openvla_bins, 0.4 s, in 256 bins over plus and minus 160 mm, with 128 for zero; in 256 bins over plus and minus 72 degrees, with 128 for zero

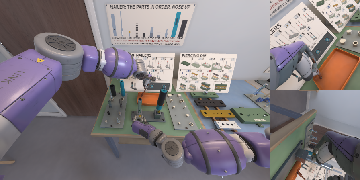R 26 147 489, 3 -38 93, -100 -2 2, 0, tips 15 36 124, 16 57 125, 7 44 63, -10 42 56. L 84 -20 630, 3 73 68, -46 62 -64, 0, tips 17 -37 106, 19 -53 108, 6 -44 66, -10 -42 58. Base. Head 10 42. Camera 1295, 0 -74 -67

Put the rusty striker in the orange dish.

128 128 128 128 128 128 0 128 128 128 128 128 128 128 128 128 128 128 128 160 154 136 115 126 130 2 129 128 128 128 128 128 128 128 128 128 128 128 128 128 128 128 128
